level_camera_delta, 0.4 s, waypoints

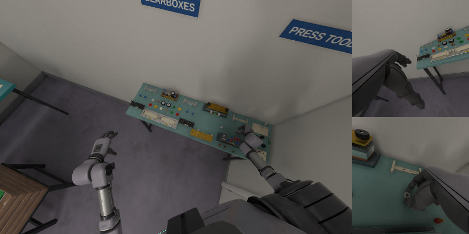R 496 918 238, -18 98 11, 65 3 76, 5, tips 15 32 124, 22 60 126, 5 44 66, -12 41 59, -27 39 53. L -354 701 108, 1 97 23, 10 23 -97, 96, tips 15 12 123, 26 -105 124, 5 -106 125, -16 -106 122, -40 -102 103. Base. Camera 933, 0 93 36, 100 0 0

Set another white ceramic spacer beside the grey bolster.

R500501500500500500503t500498500i500502500m500500499r500500500l500500500 L500500500 B500500500
